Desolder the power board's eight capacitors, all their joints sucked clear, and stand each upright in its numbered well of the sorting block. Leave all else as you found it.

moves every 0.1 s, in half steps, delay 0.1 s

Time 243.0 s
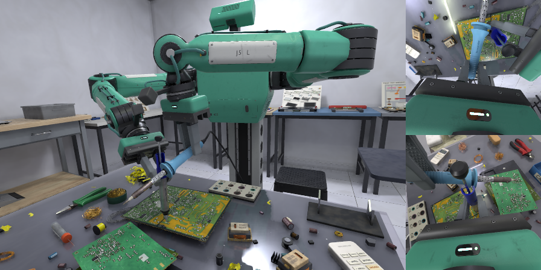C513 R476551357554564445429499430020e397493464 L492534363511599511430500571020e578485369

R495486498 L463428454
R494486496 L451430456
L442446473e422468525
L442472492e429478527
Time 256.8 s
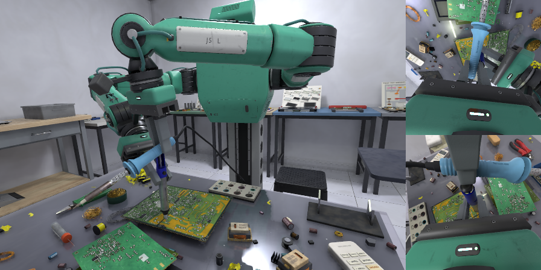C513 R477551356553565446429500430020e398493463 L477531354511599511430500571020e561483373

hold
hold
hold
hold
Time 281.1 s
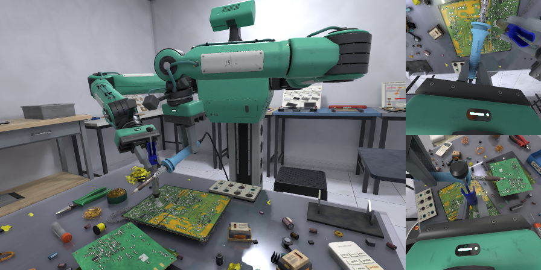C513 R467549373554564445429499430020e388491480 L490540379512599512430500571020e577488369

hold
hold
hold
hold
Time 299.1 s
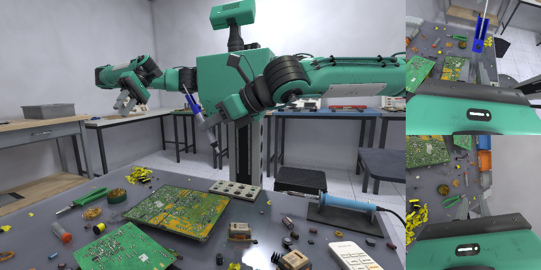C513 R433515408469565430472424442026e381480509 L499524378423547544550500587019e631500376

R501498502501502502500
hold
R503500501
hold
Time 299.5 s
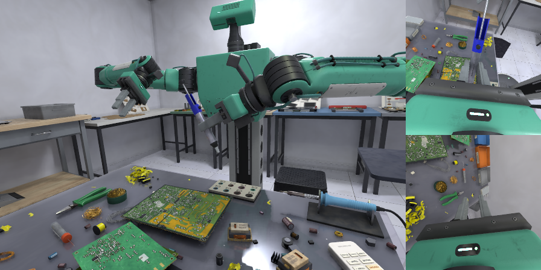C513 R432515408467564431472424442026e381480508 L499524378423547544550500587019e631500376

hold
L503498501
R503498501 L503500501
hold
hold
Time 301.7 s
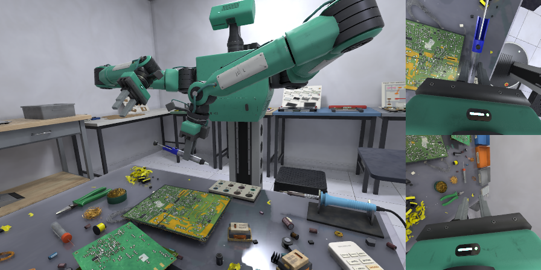C513 R433515408467565431472424442026e381480507 L483558412477597511534498594019e572470372

L491554535486494471500e395504532
L493570530489494474500e402524534
L498586520492496484500
L501588510495498493500
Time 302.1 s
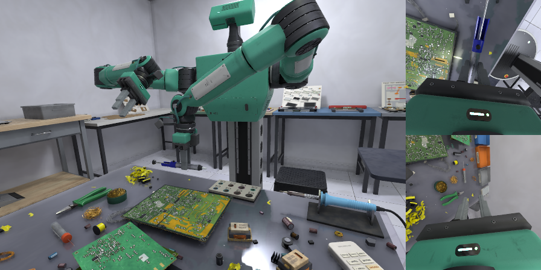C513 R432515408467565431472424442026e381480507 L481572419499600501529500596019e551474379

L503562503
L503528501
L503508501
L501500502500500500521
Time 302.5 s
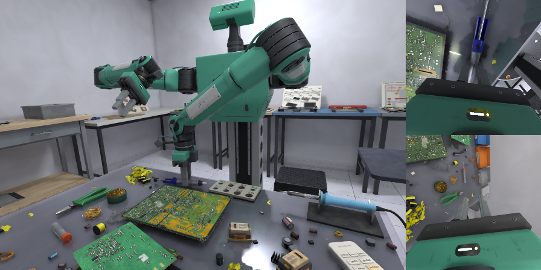C513 R433515408467565431472424442026e381480507 L481584419500600500529500596019e548480379

hold
hold
hold
L503490501
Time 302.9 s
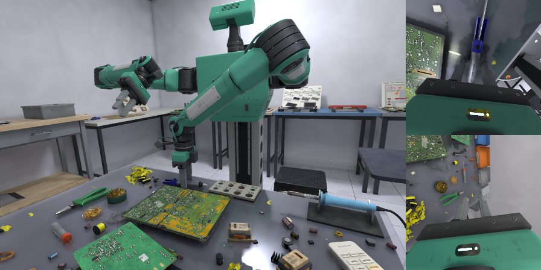C513 R433515408467565431472424442026e381480507 L481584419500600500529500596040e548480379

L503454501e508472499
L502416499e520446497
L502398499e527438497
L504396501e529440498
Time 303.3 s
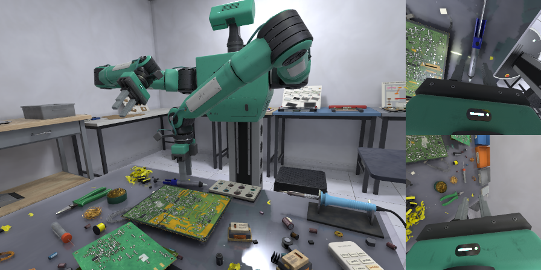C513 R433515408467565431472424442026e381480507 L481571419500600500529500596040e552470379

L513402494500494500500e535444498
L523410486500488500500e545450495
L544434474500478500500e560458490
L562460466502470499500e573468485
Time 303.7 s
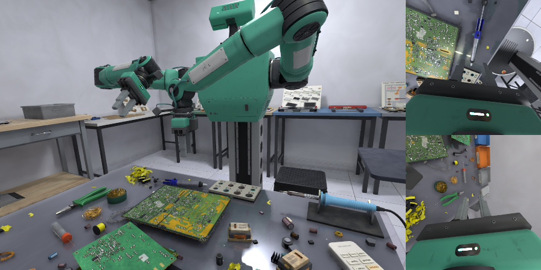C513 R433515408467565431472424442026e381480507 L484551417500600499522501597040e562458378

L570478459502464499500e579480483
L572486458500464500500e578486486
L572492458500464500500e578492488
L569496459500464500500e575494491
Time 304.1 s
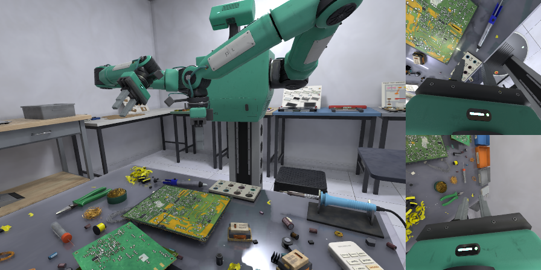C513 R433515408467565431472424442026e381480507 L499546408499600500496500600040e580454375

L570496459499464498500e576494495
L571496461499464498500e576494499
L573496460500464500500e581496502
L570494459500464500500
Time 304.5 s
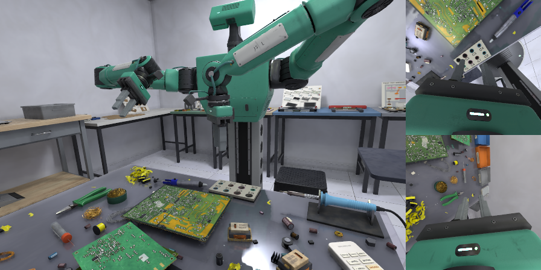C513 R433515408467565431472424442026e381480508 L514546400500600500468500595040e598452375

L570496459499464498500
L569496459499466498500
L569494459500466500500e579500515
L571496461500464500500
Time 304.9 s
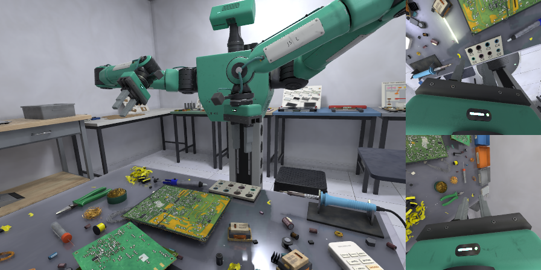C513 R433515408467565431472424442026e381480508 L530545390500600500444500583040e616453378

L569496461499464498500
L570496459499464498500e584538516
L570496459500464500500e585542519
L571496461500464500500e580542523
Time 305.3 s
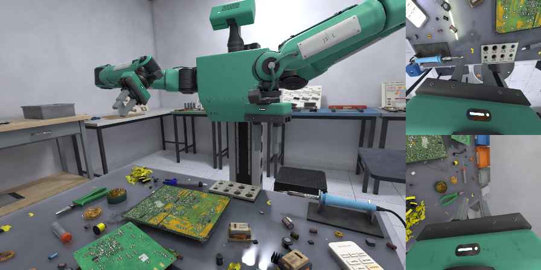C513 R433515408467565431472424442026e381480508 L545544381500600500423500564040e635459382

L569494461499464498500e574544525
L563496463499468498500
L539498478499480498500
L514498493
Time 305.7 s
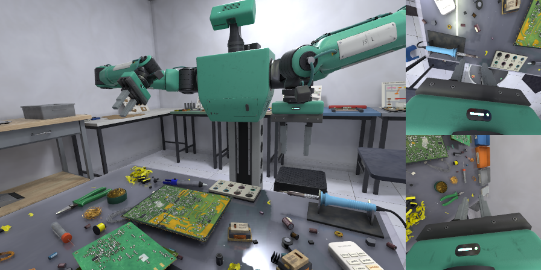C513 R433515408467565431472424442026e381480508 L559544373500600500410499543040e649466388

hold
hold
hold
hold
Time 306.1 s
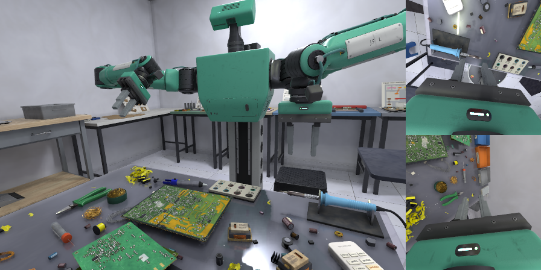C513 R433515408467565431472424442026e381480507 L560544373500600500409500542040e648466388

R538518500
R573538498e512504420
R587546495
R587546495
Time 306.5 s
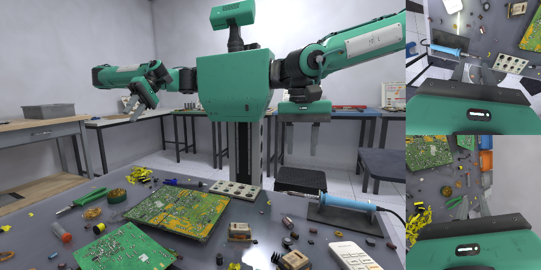C513 R445522407467564431472424442026e384482493 L560544373500600500409500542040e648466388

R583546497
R582546497
R583548497e549530396
R583550497e555530401
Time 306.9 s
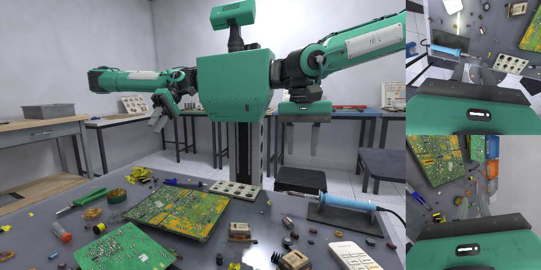C513 R464532406467564431472424442026e393488470 L560544373500600500409500542040e648466388

R579552496
R575558497
R567562498
R557574499
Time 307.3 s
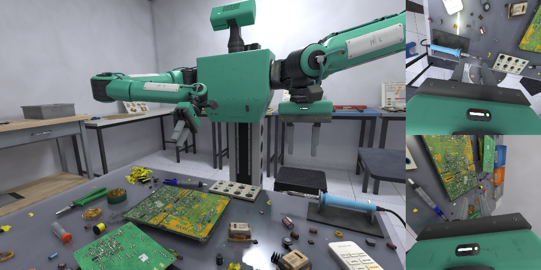C513 R480545405467565431472424442026e407498453 L560544373500600500409500542040e649466388

R540584501
R524590502e529554486
R511592502500498500500e518550498
R503588503e510546505
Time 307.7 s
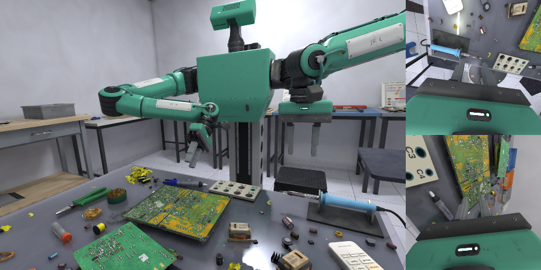C513 R487565405467564431472423442026e414510448 L560544373500600500409500542040e648466388

R499554504
R499516503
hold
hold
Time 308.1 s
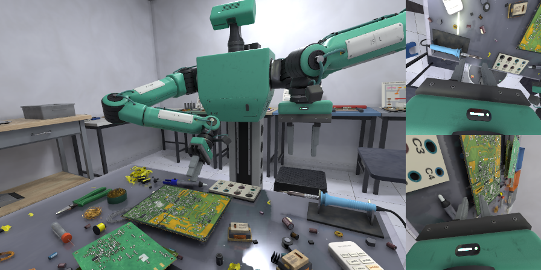C513 R487572405467564431473424442026e415514449 L560544373500600500409500542040e648466388

hold
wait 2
R497496503
hold
hold
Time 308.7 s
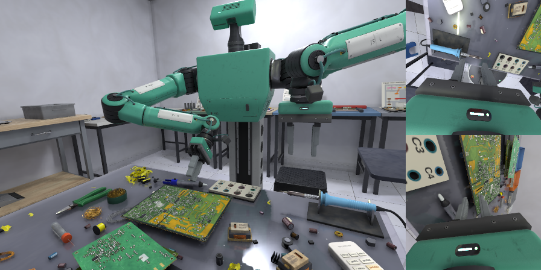C513 R486572405467565431473424442026e414514449 L560544373500600500409500542040e648466388

hold
R495516479500498500500
R489534457
R487532462500498500500
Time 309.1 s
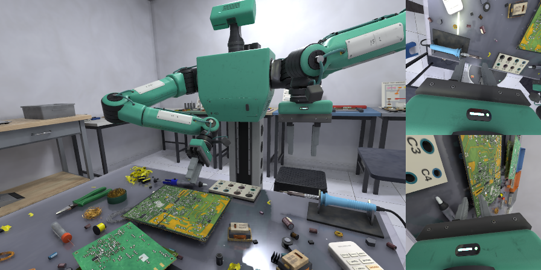C513 R485576400468565431473424441026e414515449 L560544373500600500409500542040e648466388

R488522477
R492512488
R495506493
hold
